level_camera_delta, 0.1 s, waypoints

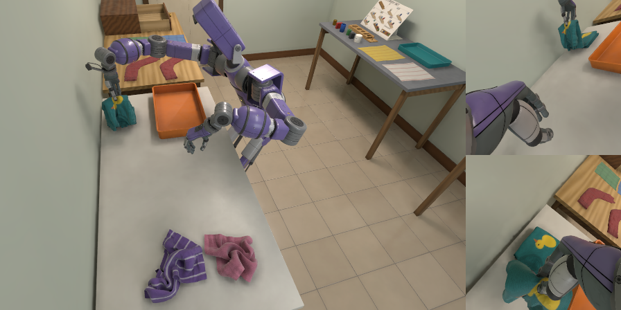R -564 835 1199, 16 87 -46, -29 49 82, 0, tips 9 32 124, 21 44 124, 3 50 127, -13 48 122. L -106 812 837, 0 100 0, 100 0 -6, 21, tips 15 -29 124, 21 -65 125, 4 -65 125, -13 -65 122. Base. Camera 1034, 4 71 70, 100 -5 0

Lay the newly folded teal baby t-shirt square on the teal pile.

R497501509499496500501t510535485i498483491m502487492r500500500 L500499501500500500499t500500500i500499500m500500500r500500500 B500500500
